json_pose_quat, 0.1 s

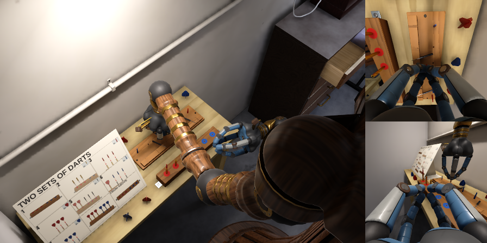R 443 -77 110, 42 91 -2, 64 -31 -71, 15, tips 0 -17 179, 17 0 179, 0 17 179, -17 0 179. L 658 40 84, 1 0 -100, 72 69 1, 0, tips 0 9 178, 10 0 179, 0 -10 179, -8 1 178. Base. Camera 46 575 1431, 37 -40 -84, -70 -71 3
{"right": {"position": [0.443, -0.077, 0.110], "rotation": [0.576, -0.702, -0.125, -0.401], "gripper": 0.015, "thumb": [0.000, -0.017, 0.179], "index": [0.017, 0.000, 0.179], "middle": [0.000, 0.017, 0.179], "ring": [-0.017, 0.000, 0.179]}, "left": {"position": [0.658, 0.040, 0.084], "rotation": [0.002, 0.394, 0.919, 0.003], "gripper": 0.000, "thumb": [0.000, 0.009, 0.178], "index": [0.010, 0.000, 0.179], "middle": [0.000, -0.010, 0.179], "ring": [-0.008, 0.001, 0.178]}, "base": [0.000, 0.000, 0.000]}

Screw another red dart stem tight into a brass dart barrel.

{"right": {"index": [0.018, 0.000, 0.179]}, "left": {"position": [0.646, 0.044, 0.090], "rotation": [0.001, 0.195, 0.981, 0.003], "thumb": [0.000, -0.001, 0.173], "index": [-0.004, 0.000, 0.170], "middle": [0.000, 0.006, 0.169], "ring": [0.006, 0.000, 0.170]}}
